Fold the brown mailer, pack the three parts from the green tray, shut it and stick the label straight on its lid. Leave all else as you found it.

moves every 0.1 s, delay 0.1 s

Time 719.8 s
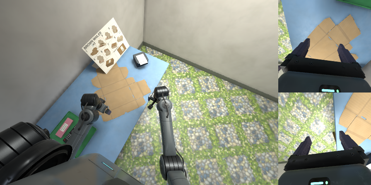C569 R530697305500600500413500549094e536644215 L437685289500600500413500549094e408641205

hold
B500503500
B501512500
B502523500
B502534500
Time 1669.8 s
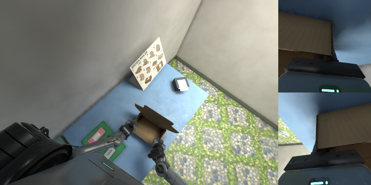C569 R542740237524590536418500557013e579640166 L492740272525590536418500557014e407646221

hold
hold
hold
L498501502502500500490
hold
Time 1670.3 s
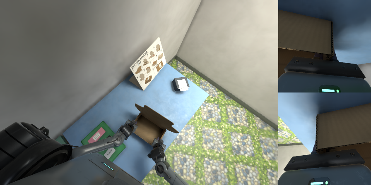C569 R542741237524590536418500557013e579640166 L492740272526589537418500557014e407645221

hold
L497501502
hold
L496501503
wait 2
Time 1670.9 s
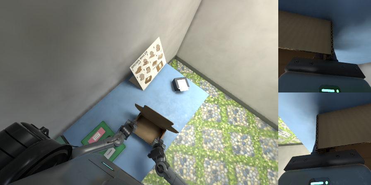C569 R542741237524590536418500557013e579640166 L492740272525589537418500557013e407645221

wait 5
L495502503
L495503503
L495504503
L494506503
L493507502
L492509502
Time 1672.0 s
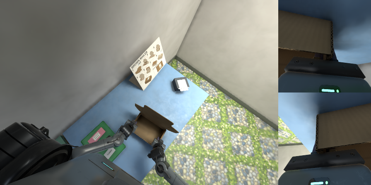C569 R542741237524590536418500557013e579640166 L492740272525589537418500557013e407645221

L492510501
L491512501
L491513501
L490514500
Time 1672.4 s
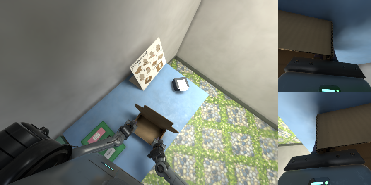C569 R542741237524590536418500557013e579640166 L492740272526589537418500557014e407645221

L489514500502500500500
L489515500
hold
L489516499
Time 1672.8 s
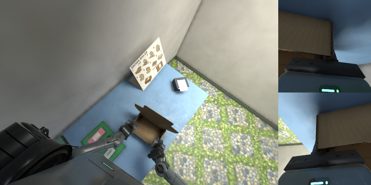C569 R542741237524590536418500557013e579640166 L492740272526589537418500557013e407645221

hold
hold
hold
R501507498502500498521 L492509499501500500521
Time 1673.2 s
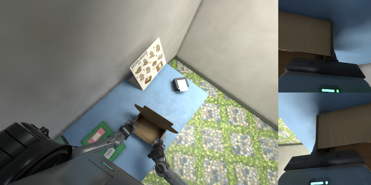C569 R542741237524590536418500557013e579640166 L492740272526589537418500557013e407645221

R500501499500500500500 L495503499500500501500
R500500499 L496502499
R501500500
hold
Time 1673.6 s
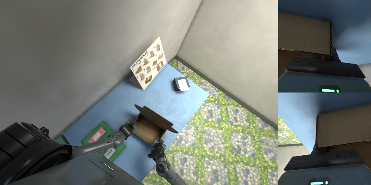C569 R539741240523591535417500556014e577641168 L488741274524590536417500556030e405646223

R500500500 L500501500
R499494497 L499494498
R497484495 L498484495e489495499
R495472493 L496472492
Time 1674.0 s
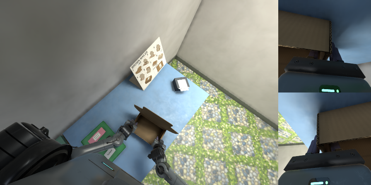C569 R542738236524590536418500557034e580639165 L491737272524590537418499557034e407645221

R495463491500499500510e516490500 L492463490500500500540
R502460490498495499500e523484499 L485463486498501501540
R511462490496491499500 L477469483497503503540
R521473493494486499500e523475476 L469483482495504505540
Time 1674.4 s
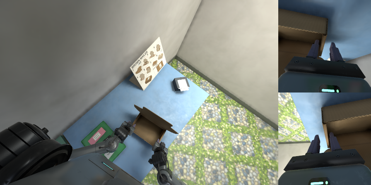C569 R542721232523591535415501552035e587634163 L485722266524591534418500558045e397641219

R530483496492482498500e517475465 L464496481494504505500
R534487497492480498500e510477463 L462501482494505506500
R535487496492480498500e505480469 L461502483493505506500
R535488495491480498500e506484482 L462502483493505506500
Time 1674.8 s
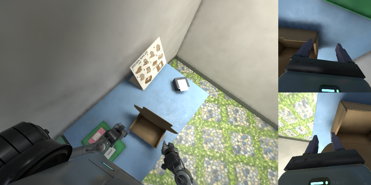C569 R555713230516594530404508527044e595623150 L469719258518595525423498564078e384633218

R536487496491479498500e512485496 L459502481493505506500
R541485495490477498500 L455501479492505507500
R541485494489477498500 L451501477492506508500
R534489495491481499500 L449501477491507508500
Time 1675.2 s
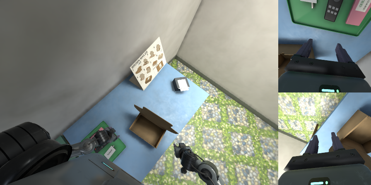C569 R572706228511597521401513492044e600616146 L450719250510599512428498570078e372622217

R522493497494488500500 L451500478491506507500
R511497498496494499500 L460500482493504506500
L474501488495503504500
L488501494498502502500
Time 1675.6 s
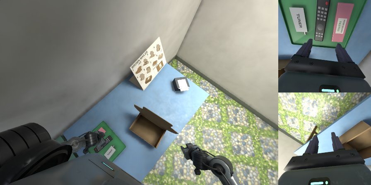C569 R580703226509598515404513475044e605611149 L431719241501600501435500576078e363610217

hold
hold
hold
hold
hold
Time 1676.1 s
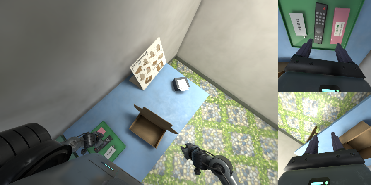C569 R580703226509598515404513476044e605612150 L429720240500600500435500576078e362608217

R500500501 L501500501
R500500502 L502500502
hold
hold
hold
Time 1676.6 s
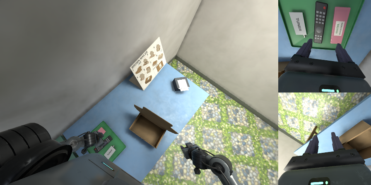C569 R580703227509598515404513476044e604612150 L429720241499600500435500576078e362609217

R501498500 L500499501
R501492500e501491499 L500493501e501493500
R500485500e500483499 L500485500e501485500
R500482500e500480499 L500482499e501481500
R499484500e500482500 L500484500e501483501
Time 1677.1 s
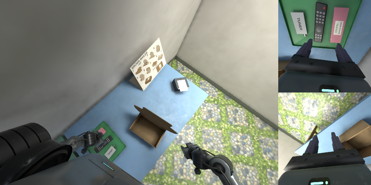C569 R580702227509598515404513476044e605611150 L429718241499600500435500576078e362608217

R500489500e500488500 L500489500e501489501
hold
hold
hold
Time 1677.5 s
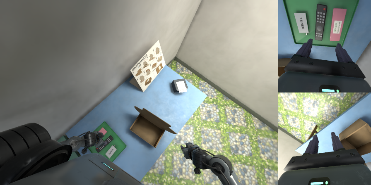C569 R578705229509598515404513475044e603613152 L428721242499600500435500576078e361610217

hold
hold
B499497503
B495486513
B490471526
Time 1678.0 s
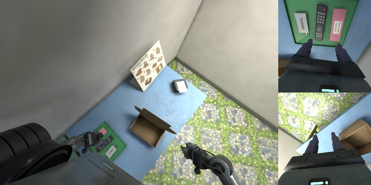C569 R578704229509598515404513474044e603613152 L427721241499600500435500576078e361610217

R502499497500500500500 B487458536
B486454539
B487458536
B491470527
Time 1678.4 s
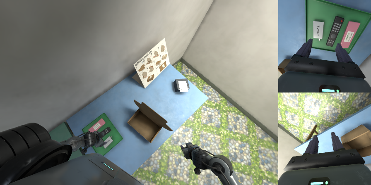C569 R581700226509598515405513472044e606608151 L430717235500600500433500574078e362606213

B496486513
hold
hold
hold
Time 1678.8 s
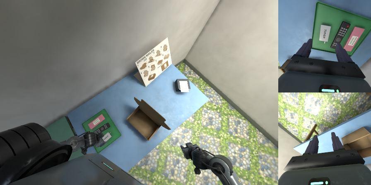C569 R579704230509598515404512475044e604612153 L428720242499600500435500576078e361610217

hold
hold
hold
L500509500500500500497
L501520499
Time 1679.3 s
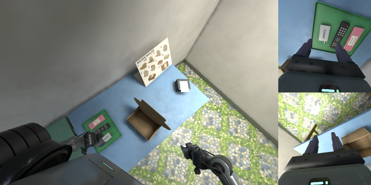C569 R579704230509598515404513475044e604612153 L428720242500600500435500576078e361610217

L502532498500499500500
L501540498
L501540499500499499500
L501535499
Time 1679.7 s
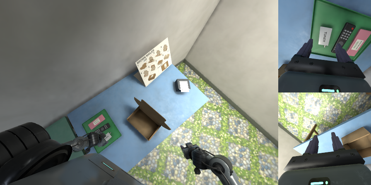C569 R579704230509598515404513475044e604612153 L429734241499600500434500575075e367617217

L500529499
L500525500
L500519501
L500512500
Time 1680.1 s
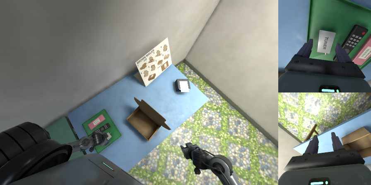C569 R579704230509598515404513475044e604612153 L429748241500600500434500575075e373625218

L499506499
hold
hold
L500499500500500500493
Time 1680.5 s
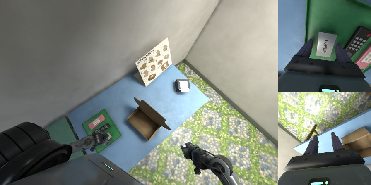C569 R579704230509598515404513475044e604612153 L429751241500600500434500575075e375627218

L500500500
hold
hold
hold
L500500500500500500493
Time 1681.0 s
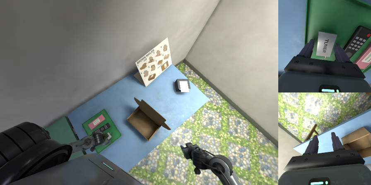C569 R579704230509598515404513475044e604612153 L429751241500600500434500575068e375627218

hold
L500500500500500500493
hold
L500500500500500500493
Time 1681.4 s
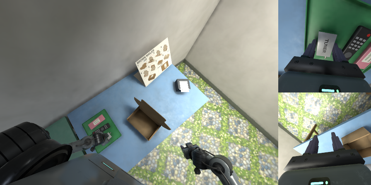C569 R579704230509598515404513475044e604612153 L429751241500600500434500575054e375627218

hold
L500500500500500500493
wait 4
L500488500
L501474501
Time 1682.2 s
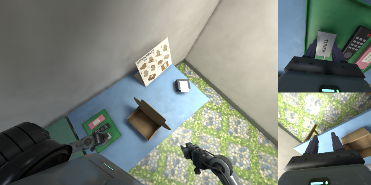C569 R579704230509598515404513475044e604612153 L429750241500600500434500575049e375627218

L505462503500505501500
L513455508500511500500
L525463515500520500500
L535477520500529500500
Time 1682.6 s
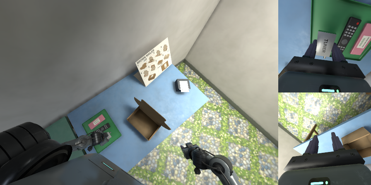C569 R579704230509598515404513475044e604612153 L433733244500600500443500582049e368620219

L541487523500533500500
L540492523500534500500
L540493523500534500500
L540493523500533500500
